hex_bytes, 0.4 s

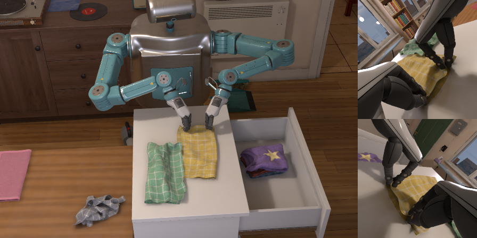R 8 1371 1562, 14 99 -7, 45 -13 -88, 0, tips 15 38 126, 22 50 126, 4 50 126. L 103 1370 1563, -14 99 -8, 37 13 92, 0, tips 15 -38 125, 21 -50 125, 4 -48 125. Base. Camera 1600, -1 65 76, 100 2 0

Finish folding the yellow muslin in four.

7CA88F66F800800800FFF8008008008008008008008008007CA77566F800800800FFF800800800800800800800800800800800800
